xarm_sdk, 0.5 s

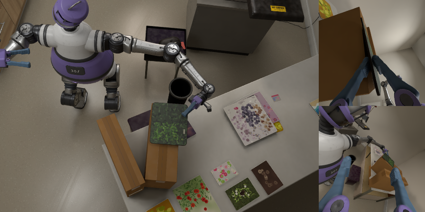R 348 -113 540, -29 92 -25, 86 37 35, 100. L 467 682 314, 78 -63 0, 0 0 100, 4. Camera 1030 466 1671, -40 5 -91, -7 99 9
right.set_servo_cartesian([348.2, -113.1, 539.9, 125.9, -64.4, 164.5])
right.set_gripper_position(850)
left.set_servo_cartesian([466.9, 682.3, 313.8, 90.1, -0.1, 51.0])
left.set_gripper_position(32)

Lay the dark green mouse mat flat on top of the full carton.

left.set_servo_cartesian([467.0, 680.3, 296.8, 90.1, -0.1, 51.0])
left.set_gripper_position(0)
